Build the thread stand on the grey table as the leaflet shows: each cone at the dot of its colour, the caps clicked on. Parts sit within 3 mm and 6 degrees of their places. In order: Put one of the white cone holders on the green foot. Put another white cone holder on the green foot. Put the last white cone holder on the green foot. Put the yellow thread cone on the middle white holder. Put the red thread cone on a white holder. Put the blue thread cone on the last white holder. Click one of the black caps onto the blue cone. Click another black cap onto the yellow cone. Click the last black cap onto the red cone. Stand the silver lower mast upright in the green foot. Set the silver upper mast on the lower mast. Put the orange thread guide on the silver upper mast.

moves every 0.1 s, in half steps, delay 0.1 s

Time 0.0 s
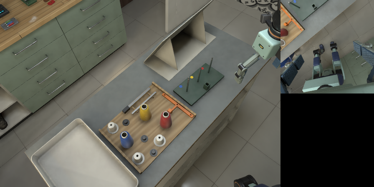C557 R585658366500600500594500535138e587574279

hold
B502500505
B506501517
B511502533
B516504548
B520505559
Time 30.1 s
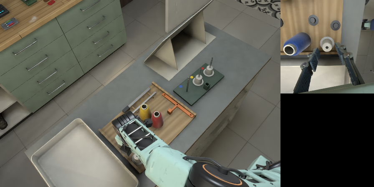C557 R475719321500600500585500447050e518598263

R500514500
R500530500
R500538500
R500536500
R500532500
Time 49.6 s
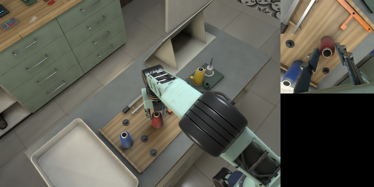C557 R498716361500600500599500513042e523594293

hold
hold
R500496500500500500491
R505478503
R514458507
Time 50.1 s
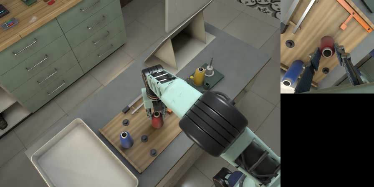C557 R498714361500600501599500513042e524593293

R534444517
R555438528
R572442535
R584446543
R584452543e535484516
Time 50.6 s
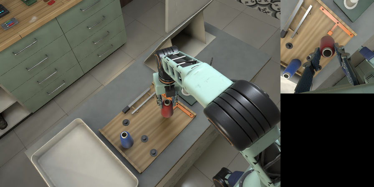C557 R514698369499600501599500513042e536586294

R584454546e528488516
R583456549
R581460553
R579464561
R575466568
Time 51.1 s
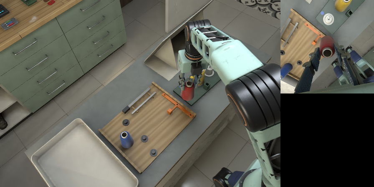C557 R537687383500600500599500513042e543584301

R572470573
R566474577
R562478584e496534570
R560482589
R553486593
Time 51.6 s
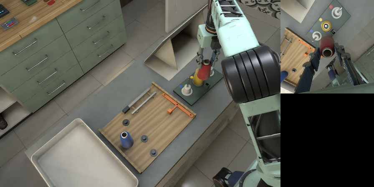C557 R555680405500600500599500513042e544591319

R551488594
R547494587
R543500578
R531508557
R520514535
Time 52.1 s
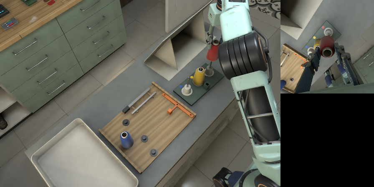C557 R568679426500600500599500513042e551604340

R506510514
hold
hold
hold
R501512498
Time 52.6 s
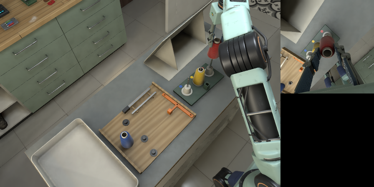C557 R569680428500600501599500513042e551605341

R501526498
R499540497
R500548500e486514506
R500556500
R500562500
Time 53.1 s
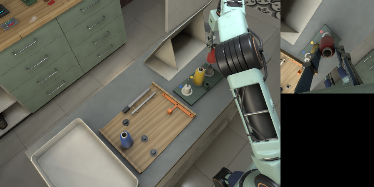C557 R569692428500600500599500513042e549608343

R500566500
R501566498
R500556500
R500540500
R502528501
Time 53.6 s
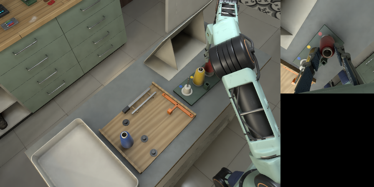C557 R569708428500600501599500513042e547613346

R501522498
R501520498
R500518500
R500510500
hold
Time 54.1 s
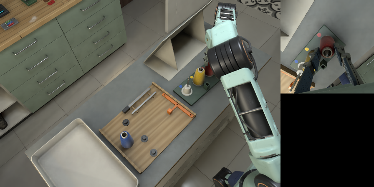C557 R569713428500600501599500513042e547614347

hold
R500502500500500500517
hold
hold
hold
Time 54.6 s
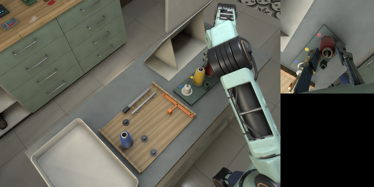C557 R569713428500600501599500513059e547614347

hold
hold
R498488499
R498466499
R488444492
R473426477e484466465
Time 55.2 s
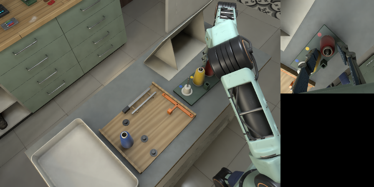C557 R569708428500600501599500513059e547611344

R453432460
R435456444
R423478436
R419494431
R418504428
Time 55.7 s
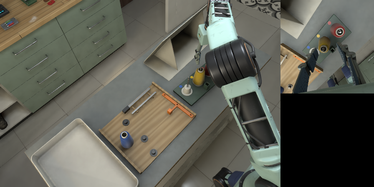C557 R552695414500600502599500513059e539600328

R418506428e466478440
R419506431
R417508430
R419508429
R419506429
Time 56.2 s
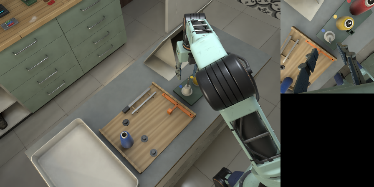C557 R530697395500600501599500513059e532594311

R419506431
R417506430e479496449
R418506428e478500451
R418506428e481500454
R418508428
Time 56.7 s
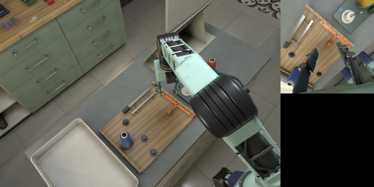C557 R507699376500600501599499513059e527592297

R417508430
R419508431
R420506432
R419506429e477514461
R419508431
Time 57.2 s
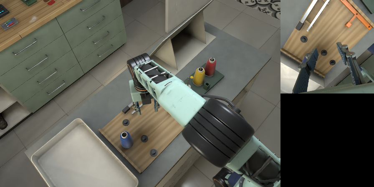C557 R484701357501600501599499513059e522594285

R419510434
R423510436
R440512446
R460516464
R478514482
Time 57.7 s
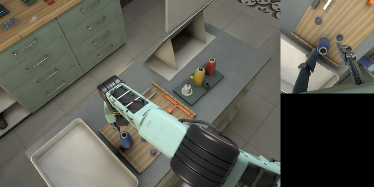C557 R465704341501600501599499513059e516599278

hold
R498500499
R500500500499500502500
R500500500
R502508501
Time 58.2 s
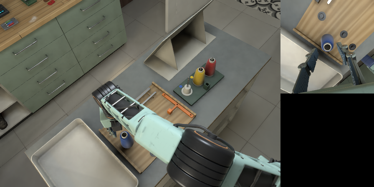C557 R463705339500600500599500513059e516599278

R502520501
R502532501
R500536500e482518500
R500536500
R500530500
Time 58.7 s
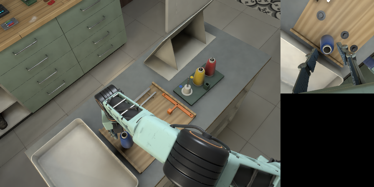C557 R463712339500600500599500513059e512602278

R502518501
R502508501
R500502500
hold
hold
R500500500500500500475
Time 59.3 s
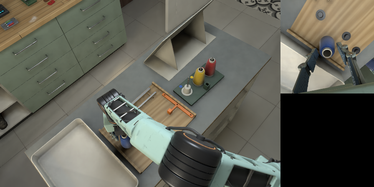C557 R463716339500600500599500513059e512603279

hold
hold
hold
hold
hold
